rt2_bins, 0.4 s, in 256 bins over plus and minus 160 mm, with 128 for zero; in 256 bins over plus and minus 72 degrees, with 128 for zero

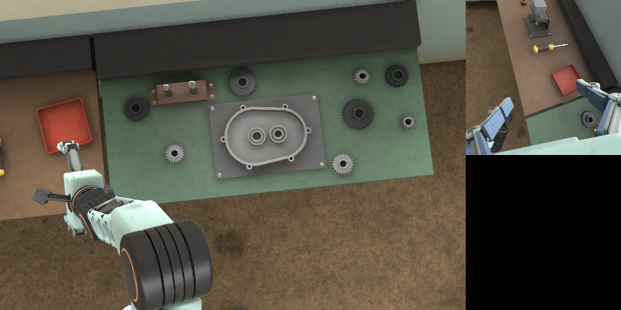R 208 417 139, -7 51 -86, 76 58 28, 138. Camera 370 102 1427, 6 5 -100, 58 -82 -1

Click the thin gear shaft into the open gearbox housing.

0 226 126 144 146 151 58 0
